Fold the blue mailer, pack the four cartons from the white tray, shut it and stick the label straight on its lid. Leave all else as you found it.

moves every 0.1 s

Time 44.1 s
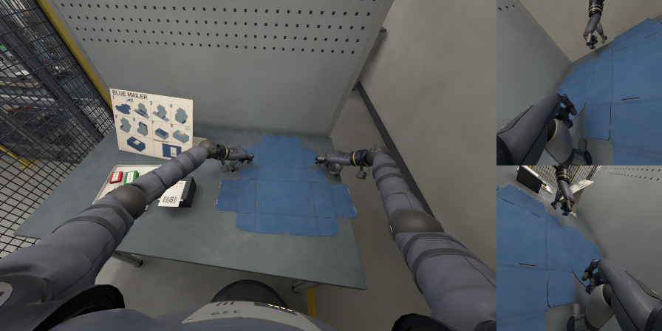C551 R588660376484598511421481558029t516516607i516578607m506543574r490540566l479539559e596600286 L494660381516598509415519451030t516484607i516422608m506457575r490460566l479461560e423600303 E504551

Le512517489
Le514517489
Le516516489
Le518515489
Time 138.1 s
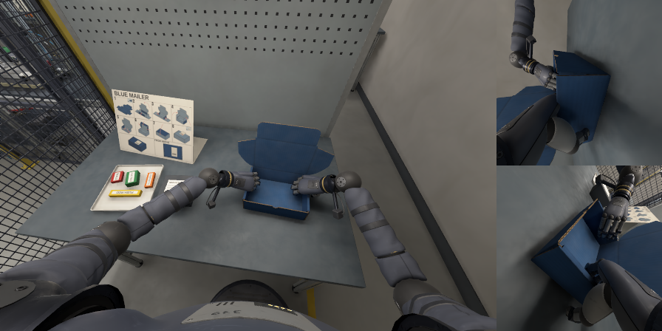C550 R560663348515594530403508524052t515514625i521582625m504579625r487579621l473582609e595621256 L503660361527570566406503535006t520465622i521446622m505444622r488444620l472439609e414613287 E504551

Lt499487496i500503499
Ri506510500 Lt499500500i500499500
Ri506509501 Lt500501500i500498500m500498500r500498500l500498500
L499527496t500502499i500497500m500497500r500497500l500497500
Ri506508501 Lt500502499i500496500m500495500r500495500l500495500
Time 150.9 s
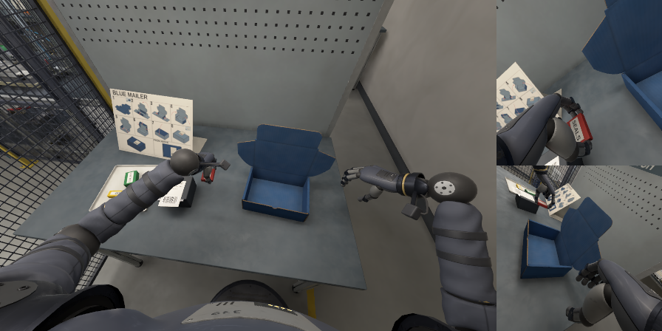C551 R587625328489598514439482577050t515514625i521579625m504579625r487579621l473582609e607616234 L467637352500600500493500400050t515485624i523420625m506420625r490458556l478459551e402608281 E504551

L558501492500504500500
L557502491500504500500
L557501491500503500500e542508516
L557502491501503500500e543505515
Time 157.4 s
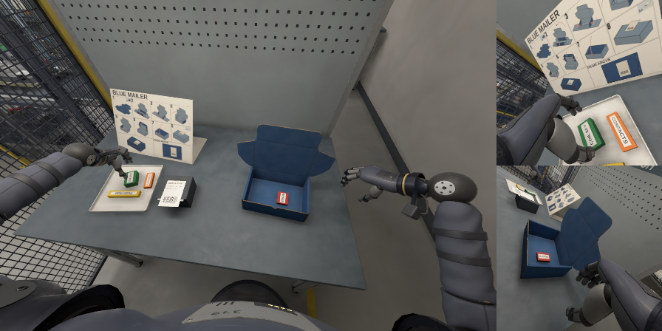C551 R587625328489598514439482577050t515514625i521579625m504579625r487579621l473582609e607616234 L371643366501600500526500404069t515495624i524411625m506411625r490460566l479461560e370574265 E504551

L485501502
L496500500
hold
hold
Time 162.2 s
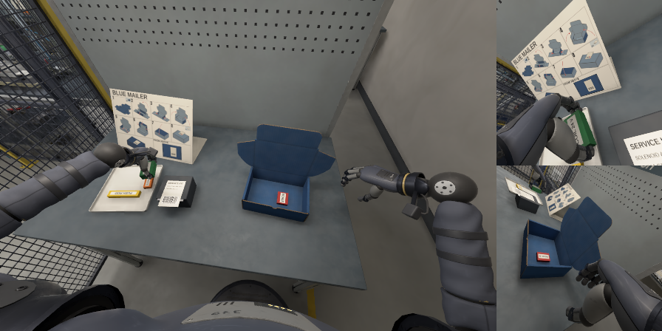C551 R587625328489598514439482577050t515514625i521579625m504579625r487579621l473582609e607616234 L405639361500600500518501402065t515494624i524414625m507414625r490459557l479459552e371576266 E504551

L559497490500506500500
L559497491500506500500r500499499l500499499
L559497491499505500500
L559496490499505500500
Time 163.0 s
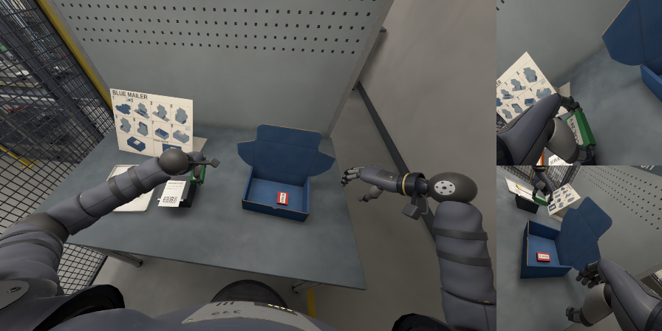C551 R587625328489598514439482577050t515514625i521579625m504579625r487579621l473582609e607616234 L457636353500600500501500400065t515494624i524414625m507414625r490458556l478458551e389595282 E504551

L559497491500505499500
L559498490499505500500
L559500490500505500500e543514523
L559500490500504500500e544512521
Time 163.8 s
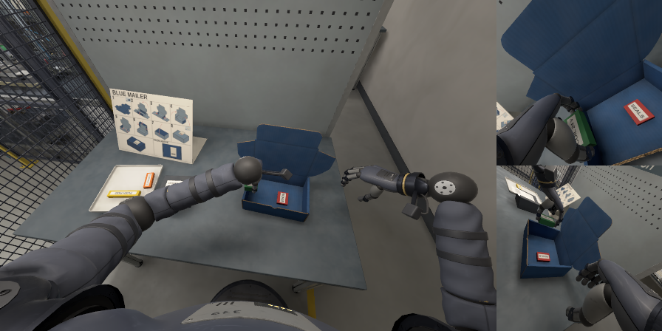C551 R587625328489598514439482577050t515514625i521579625m504579625r487579621l473582609e607616234 L510636345500600500487500401065t515494624i524414625m507414625r490458556l478458551e428607298 E504551

L559501491501504500500e551501508
L558500490500504499500e551498505
L558500490500504499500e550496502
L557500490500504500500e548489505
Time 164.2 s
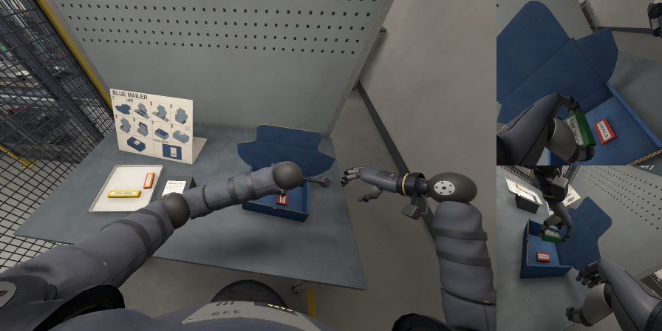C551 R587625328489598514439482577050t515514625i521579625m504579625r487579621l473582609e606616234 L536637341500600500481500402065t515494624i524414625m507414625r490458556l478458551e451606301 E504551

L550500491501503500500e539480511
L538499494501502499500e528476514
L522499497500502499500e516482510
L508500499e506492504
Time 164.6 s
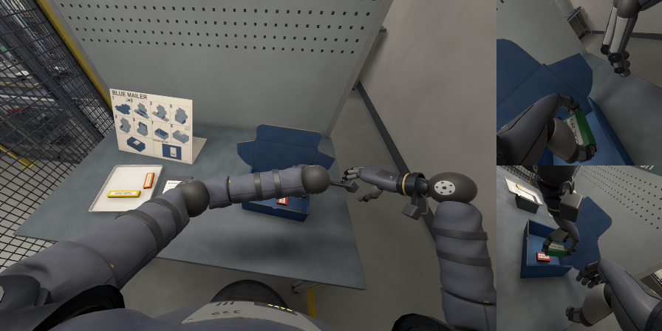C551 R587625328489598514439482577050t515514625i521579625m504579625r487579621l473582609e606616234 L550637338499600500478500402065t515494624i524414625m507414625r490458556l478458551e464598306 E504551

hold
hold
hold
L500512501e498496504
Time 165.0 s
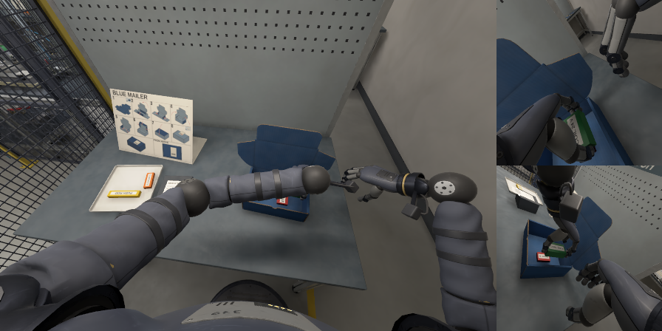C551 R587625328489598514439482577050t515514625i521579625m504579625r487579621l473582609e606616234 L551638338500600500478500403065t515494624i524414625m507414625r490458556l478458551e465597306 E504551

L500527502500501500500e497492507
L499536502e499496504
L499538501e501505496
L500533500e503509492
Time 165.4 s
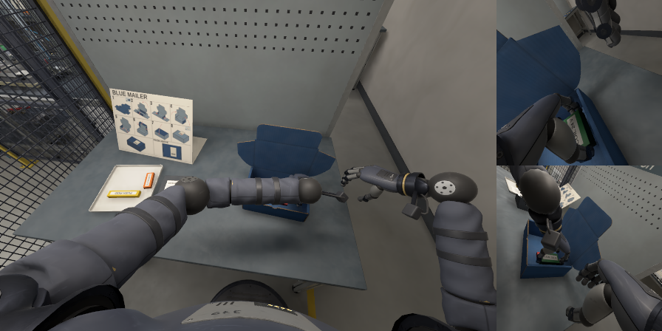C551 R587625328489598514439482577050t515514625i521579625m504579625r487579621l473582609e607616234 L551654339500600500477500403065t515494624i524414625m507414625r490458556l478458551e464596306 E504551

L500526499e503509492
L500520499
L500514500
L499508500e501507494
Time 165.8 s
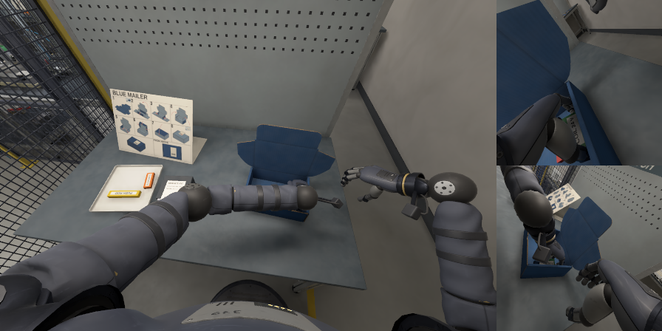C551 R587625328489598514439482577050t515514625i521579625m504579625r487579621l473582609e606616234 L551661339500600500477500403065t515494624i524414626m507414625r490458556l478458551e465600304 E504551

hold
hold
hold
Lt500490500i500505500m500505500
L499500500t499500500i500501500m500501500
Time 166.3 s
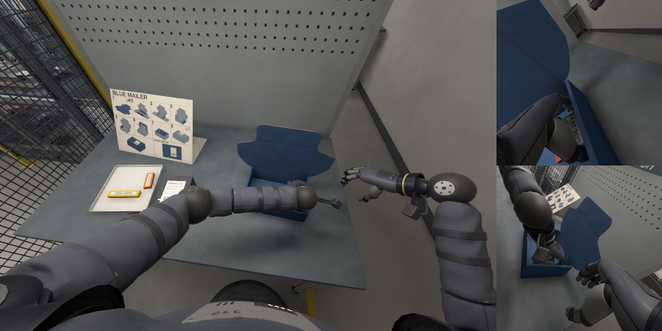C551 R587625328489598514439482577050t515514625i521579625m504579625r487579621l473582609e606616234 L551662339500600500477500403065t516494624i524414626m507414625r490458556l478458551e465601303 E504551

L499498500t500502500i500498500m500499500
L499495500t500502500i500497500m500497500
L500483500t500503500i500496500m500496500
L501469499t500507500i500492500m500491500r500501502l500501501
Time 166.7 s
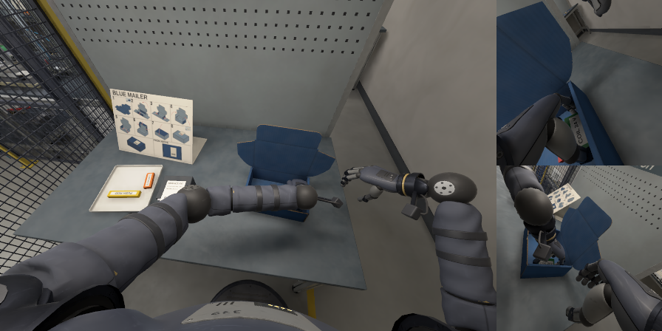C551 R587625328489598514439482577050t515514625i521579625m504579625r487579621l473582609e606616234 L551658339500600500477500403071t515497624i524411626m507411625r490458556l478458551e465600304 E504551

L500456500t500506500r500503503l501503503e497484514
L496449501r500501506l500501504e494472522
L480456501500499501500l500501503e481474522
L462469502500499502500r500500504l500499504e466485516
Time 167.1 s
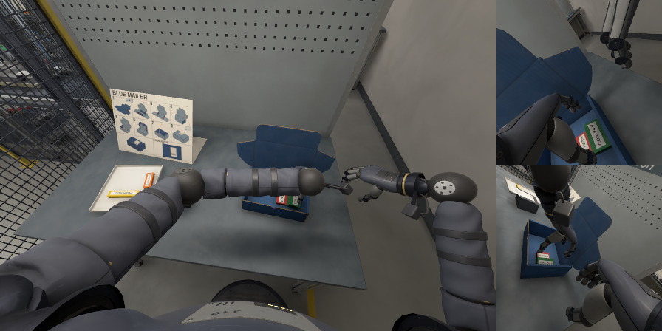C551 R587625328489598514439482577050t515514625i521579625m504579625r487579621l473582609e606616234 L547639339500600501478501403085t515503624i524404626m507404625r490460561l478460555e460591311 E504551

L450484502500499502500r500500502l501501504e455495509
L443496502499498502500r500500502l501501504e449499504
L441501503499498502500r500500502e447503497
L442502503500498502500r500500502e447504492
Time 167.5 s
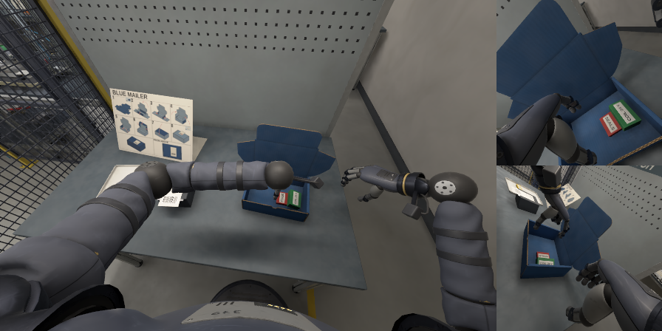C551 R587625328489598514439482577050t515514625i521579625m504579625r487579621l473582609e607616234 L524635340497600501480500402085t515503624i524404626m507404625r490460564l479461559e438590313 E504551

L442502503500498502500r500500502
L442501503500498502500
L442501502500498502500
L442502502500498502500e450488484
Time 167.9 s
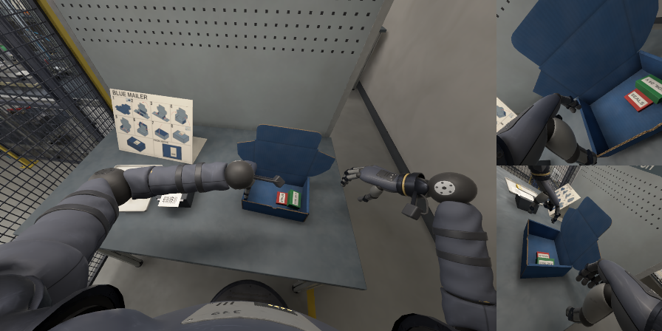C551 R587625328489598514439482577050t515514625i521579625m504579625r487579621l473582609e606616234 L498635341495600501483500402085t515503624i524404626m507404625r490460566l479461559e415589307 E504551

L443501503500498502500
L443500503500498502500
L443502502499498503500
L442503503500498503500
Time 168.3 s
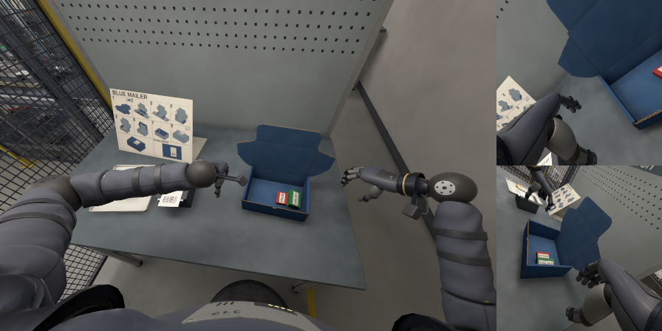C551 R587625328489598514439482577050t515514625i521579625m504579625r487579621l473582609e607616234 L472636342491600501486500401085t515503624i524404626m507404625r490460566l479461559e394583297 E504551

L442504502500498502500e461479470
L443504502500497502500e465477470
L443504503500497503500
L443506503500497503500
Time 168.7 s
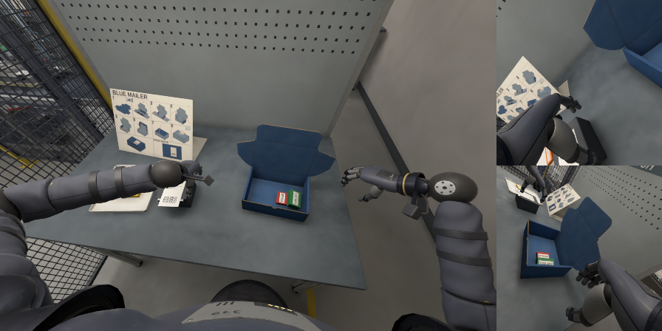C551 R587625328489598514439482577050t515514625i521579625m504579625r487579621l473582609e607616234 L446638343488599501490499401085t515503624i524404626m507404625r490460566l479461559e378574283 E504551

L443506503500497503500
L443505502500498503500
L443505502501498502500
L443505503501497502500
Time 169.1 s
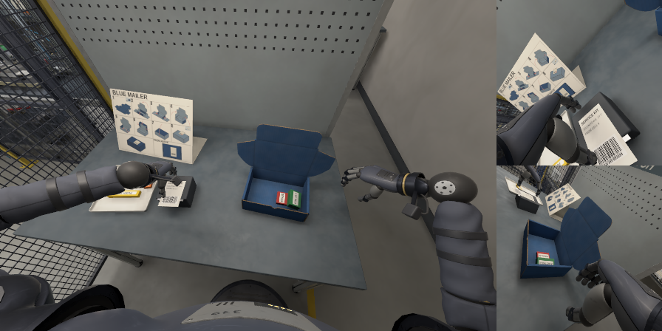C551 R587625328489598514439482577050t515514625i521579625m504579625r487579621l473582609e607616234 L421640345484599501493500400085t515503624i524404626m507404625r490460566l479461559e369566269 E504551

L443505503500497503500
L443504503500497503500
L443505503500497503500
L443505502501497503500
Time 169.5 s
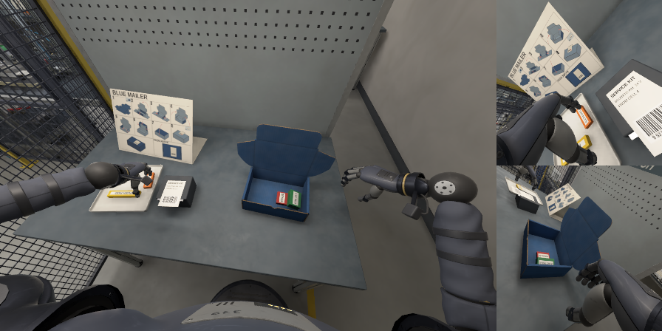C551 R587625328489598514439482577050t515514625i521579625m504579625r487579621l473582609e607616234 L395642346480598500498499400085t515503624i524404626m507404625r490460566l479461559e365559260 E504551

L444505502501497502500
L447505502500498502500
L458504502500498502500
L470502502501498502500
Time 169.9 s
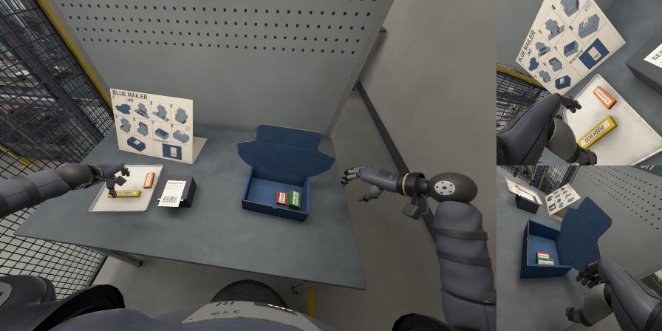C551 R587625328489598514439482577050t515514625i521579625m504579625r487579621l473582609e607616234 L372644347477597499501500400085t515503624i524404626m507404625r490460566l479461559e364556256 E504551

L484500501
hold
hold
hold
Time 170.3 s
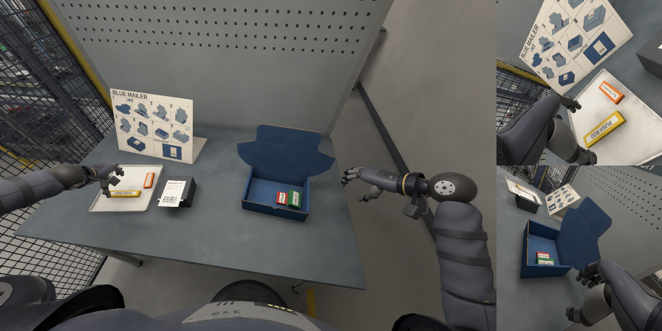C551 R587625328489598514439482577050t515514625i521579625m504579625r487579621l473582609e607616234 L368644347476597500502501400085t515503624i524404626m507404625r490460566l479461559e364556256 E504551

hold
hold
L501501500
hold
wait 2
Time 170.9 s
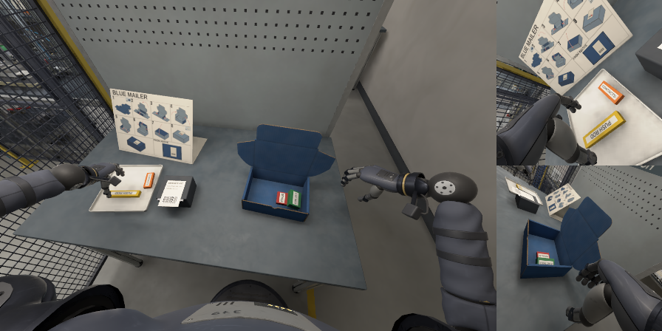C551 R587625328489598514439482577050t515514625i521579625m504579625r487579621l473582609e607616234 L368645347476597500502501400085t515503624i524404626m507404625r490460566l479461559e364556256 E504551

L500505500t500491500i500507500m499509500
L500510500t500488500i500511500m499512500
L500514500t500488500i500511500m500512500
L500516500t500489500i500510500m500511500
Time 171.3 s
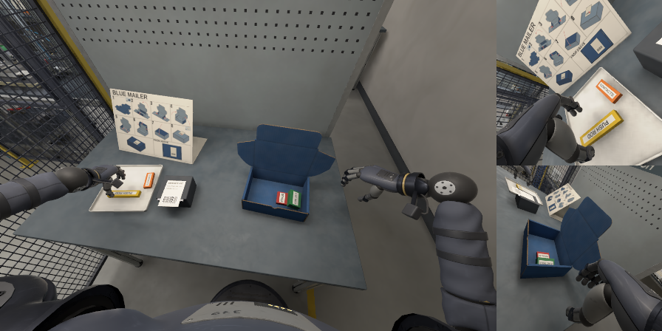C551 R587625328489598514439482577050t515514625i521579625m504579625r487579621l473582609e607616234 L368649347476597500502500400064t515493624i524414626m506414625r490460566l479461559e364558257 E504551

L500517500t500498500i500500499m500501500
L500517500t500493500i500503500m500504500r500500498l500500499
L500515500t500497500i500504500m500503500r500499500l500500501e502504507
L500512500r500500501
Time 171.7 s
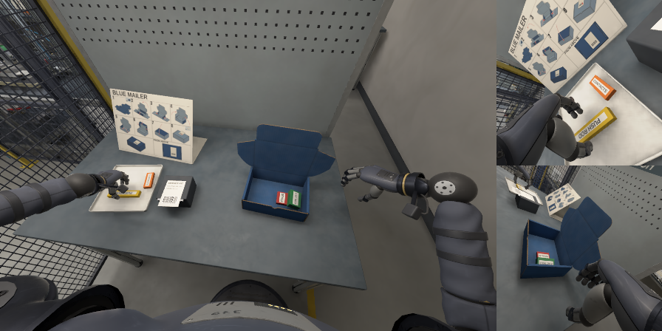C551 R587625328489598514439482577050t515514625i521579625m504579625r487579621l473582609e607616234 L368656347476597500502500400051t515486625i524419626m506420625r490460565l479461559e365561260 E504551

L500510501500500500500t500497500i500502500r500500501l501500500
L501510499t500489498i500505499m500505499r500500498l500499498
L500509500t500498500i500502500m500501500r500500499l500500499
L499509500t500502500i501500500m500499500
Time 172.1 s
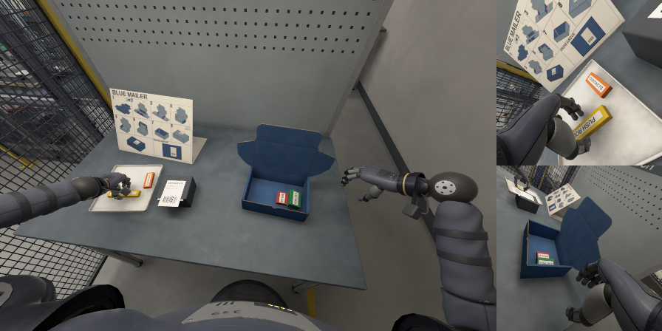C551 R587625328489598514439482577050t515514625i521579625m504579625r487579621l473582609e607616234 L368660347476597500502500400040t515479624i524424625m506424625r490460565l479461558e366563262 E504551

L500509500i500498501r500500501l500500501
L500507500i500499500
L500504500
L500503499
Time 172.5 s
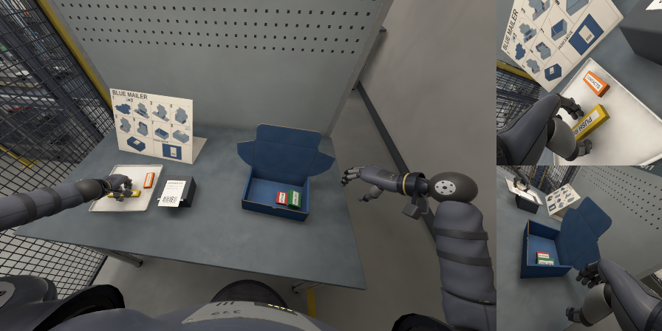C551 R587625328489598514439482577050t515514625i521579625m504579625r487579621l473582609e606616234 L368663347476597500502501400046t515484624i524423625m506422625r490460566l478461559e366564263 E504551

Li500498500
hold
Lt500496500i500503500m500504500
Lt500495500i500504500
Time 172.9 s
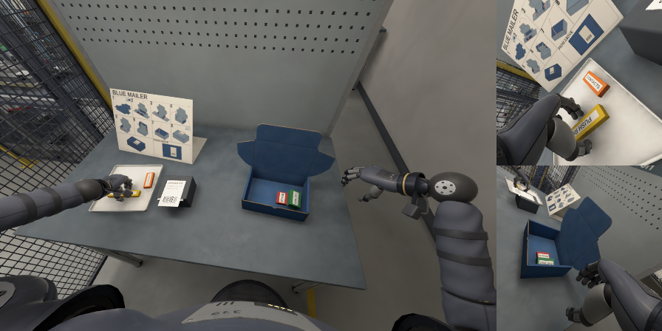C551 R587625328489598514439482577050t515514625i521579625m504579625r487579621l473582609e606616234 L368663347476597500502501400046t515483624i523423625m506423625r490460566l478461559e366564263 E504551

Lm500504500
Lt500496500i500504500m500504500
Lt500496500i501504500m500504500
Lm500504500
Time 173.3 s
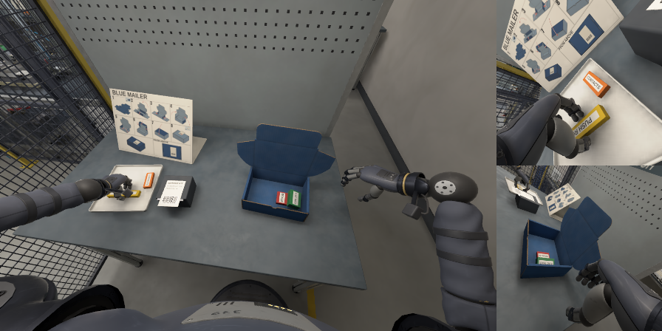C551 R587625328489598514439482577050t515514625i521579625m504579625r487579621l473582609e606616234 L368663347476597501502501400036t515478624i523426625m506428625r490460566l478461559e366564263 E504551

Lt500496500i500504500m500504500
Lt500496500i500505500m500504500
Lm500504500
Lt499496500i500505500m500504500
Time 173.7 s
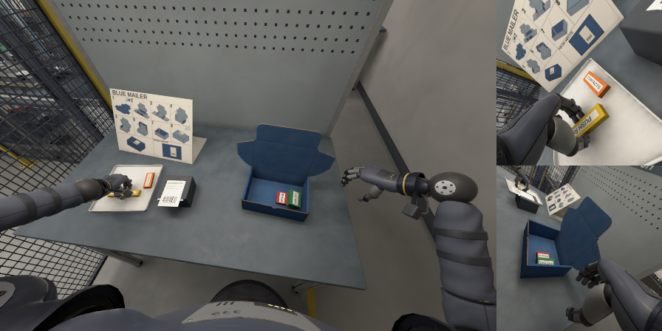C551 R587625328489598514439482577050t515514625i521579625m504579625r487579621l473582609e606616234 L368663347476597501502501400029t516474625i524429625m506433625r490460566l478461559e366564263 E504551

Lt499501500i500505500m500499500
Li500505500m500499500
Li500506500
Li500506500
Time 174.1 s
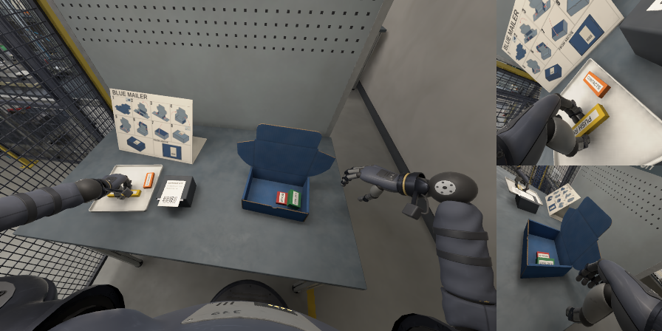C551 R587625328489598514439482577050t515514625i521579625m504579625r487579621l473582609e606616234 L368662347476597501502501400028t515475625i524432626m506432625r490460566l478461559e366564263 E504551

Li500506500
Li500507499
Lt500496500i500504499m500501500
Lt501489498i499505498m500504499r500500499l501500499
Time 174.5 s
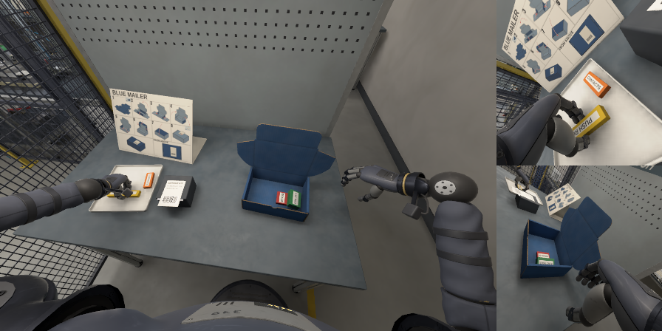C551 R587625328489598514439482577050t515514625i521579625m504579625r487579621l473582609e606616234 L368662347476597501502501400027t515475625i524435626m506433625r490460566l478461559e366564263 E504551

Lt502482496i499507498m500507498r500500497l501500497
Lt502482495i499510497m500507497
L499501498t502482495i499511497m500508497r500500497
L499489498t502483495i499512497r500500497l501500498
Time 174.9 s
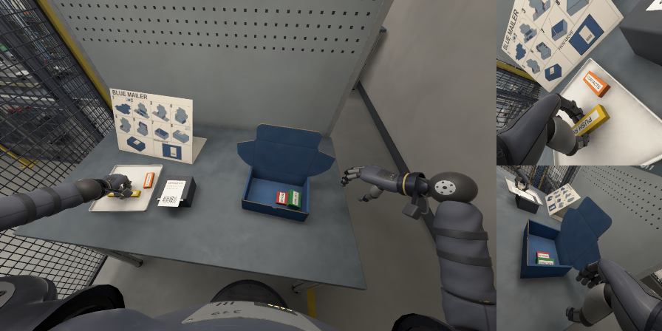C551 R587625328489598514439482577050t515514625i521579625m504579625r487579621l473582609e607616234 L368662347476597500502501400023t515473624i524435626m507434625r490460562l479461557e366564263 E504551

L500473499l501500498
L506458500500502500500t502485496i498510498m499507498r500500497l500500498
L515453499500506500500t502488497i498508498m499505499r500500497l500500498
L532463499500512500500t502487496m499505498l500500498
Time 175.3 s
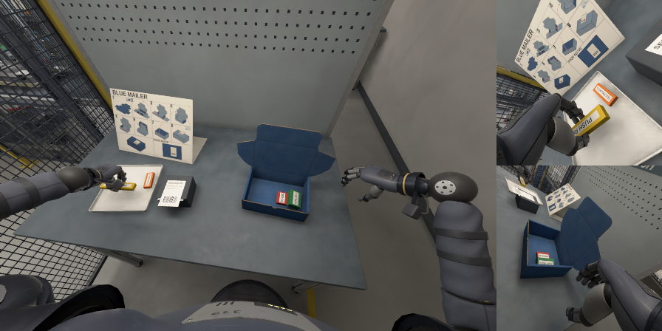C551 R587625328489598514439482577050t515514625i521579625m504579625r487579621l473582609e607616234 L373644347476597502496501400024t515473624i524435626m506434625r490460559l479461554e364557257 E504551

L547479499499518500500t502485496i499510497m500506498r500499497l500499498
L554490500499521500500t502483495m500507497l500499498
L557495501500522500500t502482495i499511497
L557497500500523500500t502485496i498509497m500506498r499499499l500499499
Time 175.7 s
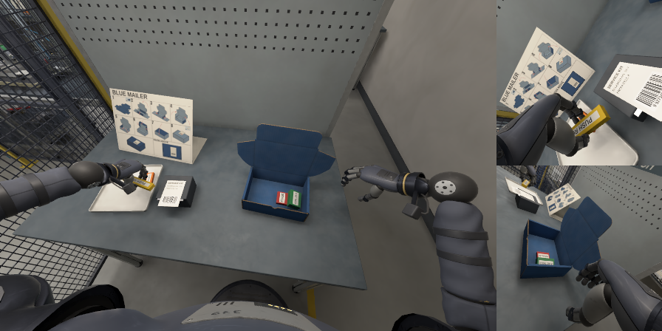C551 R587625328489598514439482577050t515514625i521579625m504579625r487579621l473582609e607616234 L397640347477597509464500407023t515473624i524436626m506435625r490459557l479460552e364556257 E504551

L557497499500522499500t502487497i498508498m500504499
L557496499500522499500r499498499l500499499
L557496499500522500500e507508521
L557496500500522500500m499505498
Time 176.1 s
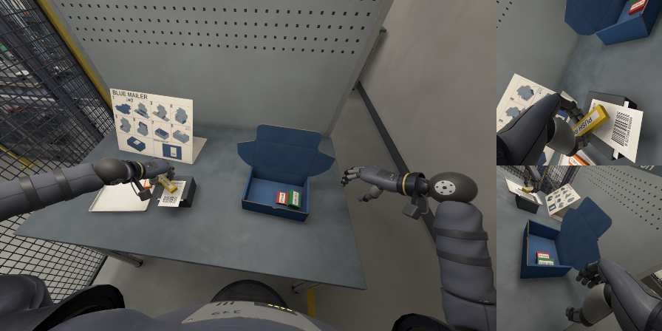C551 R587625328489598514439482577050t515514625i521579625m504579625r487579621l473582609e607616234 L423639347481597516435500424024t515473624i523435626m507434625r490457556l478458551e367561265 E504551

L556496500500522499500
L556497499500522499500
L556496499500522500500
L557496499500522500500
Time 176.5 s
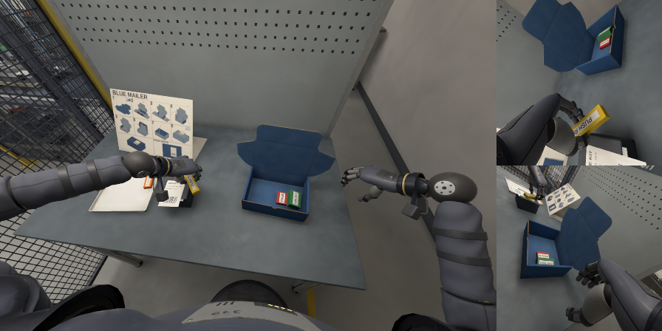C551 R587625328489598514439482577050t515514625i521579625m504579625r487579621l473582609e607616234 L448637347488597522413500450024t515473624i523435626m506434625r490457556l478458551e372566277 E504551

L556496500500522500500
L556498500499521500500e525507536
L556499500500520499500e529507536
L557499500500518499500e533508535
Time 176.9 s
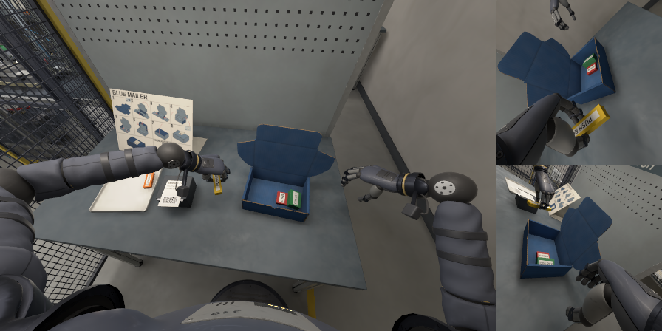C551 R587625328489598514439482577050t515514625i521579625m504579625r487579621l473582609e607616234 L474637347495597524402500480024t515473624i523435626m506434625r490457556l478458551e383570292 E504551

L557501500500517500500t502485496i499509497m500505498
L556502500500516500500t501486496
L556502500500516499500t502485496m500506498
L555502500500516499500t502483495i499510497
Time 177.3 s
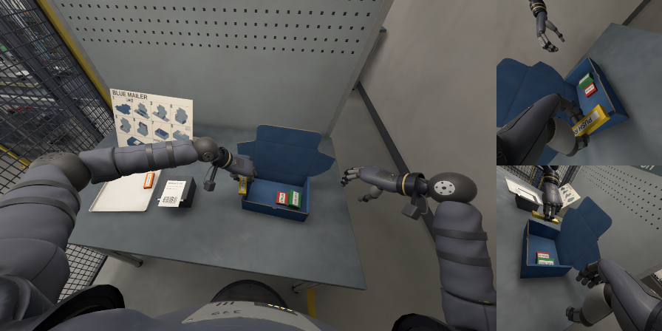C551 R587625328489598514439482577050t515514625i521579625m504579625r487579621l473582609e606616234 L499638348502597524400500506024t515473624i524436626m506435625r490457556l478458551e401574307 E504551

L552502499500515500500t502482495m500507497
L541501499501512500500e537503517
L529501500501508500500e526501511
L514501500500504499500e514501505
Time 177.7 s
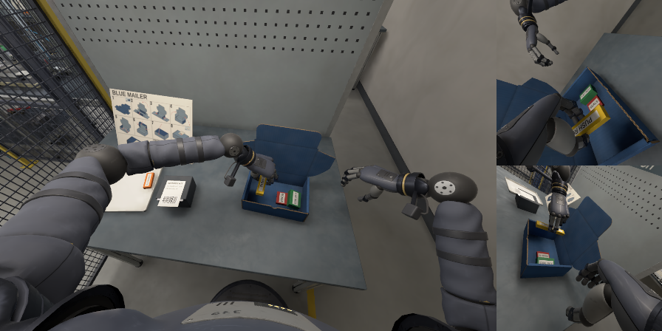C551 R587625328489598514439482577050t515514625i521579625m504579625r487579621l473582609e606616234 L515638347505597524402500522023t515473624i524436626m507435625r490457556l478458551e417576314 E504551

Lt502487497i499508498m500504499e503500501
L499499500
hold
Lm499505498
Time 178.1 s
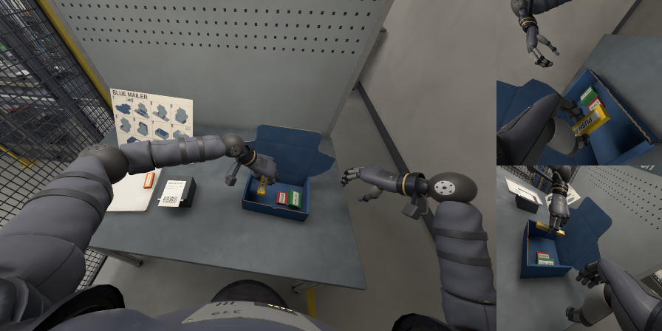C551 R587625328489598514439482577050t515514625i521579625m504579625r487579621l473582609e607616234 L516638348506597523402501522024t515473624i524435626m507434625r490457556l478458551e419576315 E504551

hold
L500507499500499500500
L500520498500497500500
L500532498500496500500
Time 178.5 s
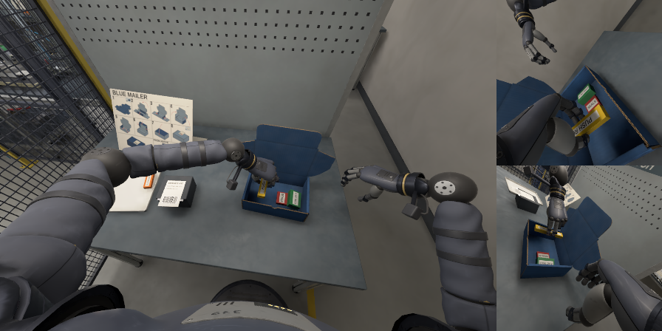C551 R587625328489598514439482577050t515514625i521579625m504579625r487579621l473582609e607616234 L516644347505597524402501519024t515473624i524435626m506434625r490457556l478458551e419578314 E504551

L500538500
L500537500
L500531499t502484496i498509497m500506498
L500523499t502483495i498510497m500507497
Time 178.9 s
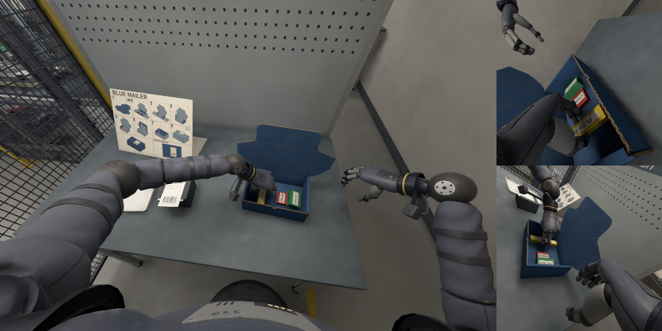C551 R587625328489598514439482577050t515514625i521579625m504579625r487579621l473582609e606616234 L516659347505597524402500518024t515473624i524435626m506434625r490457556l478458551e422587311 E504551

L500517499t502485496m500506498
L499511500t502487497i499508498m500505498
hold
Lt502486497
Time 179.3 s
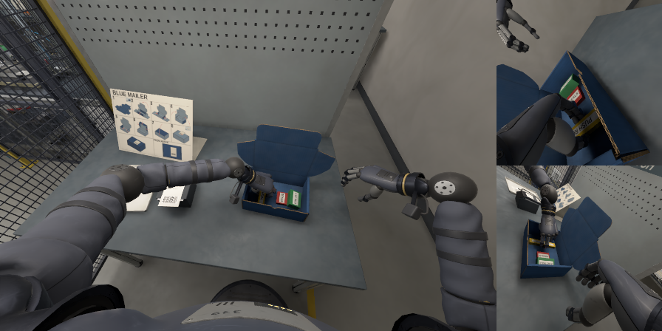C551 R587625328489598514439482577050t515514625i521579625m504579625r487579621l473582609e607616234 L516663347505597524402501518024t515473624i524436626m506435625r490457556l478458551e423589311 E504551

L500502500t502484496i499509497m500506498
Lt502482495i499510497
Lt501491498i499505499m500503499
L499500500t500501500i500499500m499500500
